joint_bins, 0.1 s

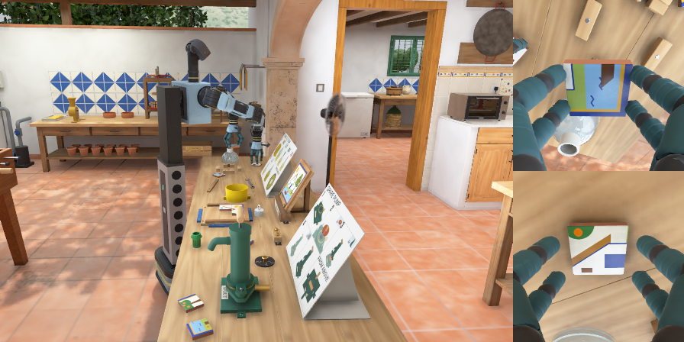R joints 69 8 -104 65 -102 67 21, 477 -15 35, -1 0 -100, -75 -66 1, 65, tips 19 -41 131, 19 40 131, -19 41 131, -19 -41 131. L joints 86 14 -106 115 -101 77 -77, 305 -16 162, 0 0 -100, -100 0 0, 52, tips 19 33 131, 19 -35 131, -19 -35 131, -19 34 131. Torso joints 798. Base. Camera -748 -2192 706, 47 84 -29, 87 -49 1

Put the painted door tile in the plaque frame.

127 127 128 126 128 127 127 148 128 128 128 128 128 128 128 128 128 128 128 128 128 128 128 128 128 128 128 85 128 128 128 128 128 128 128 128 128 128 128 128 128 128 128 128
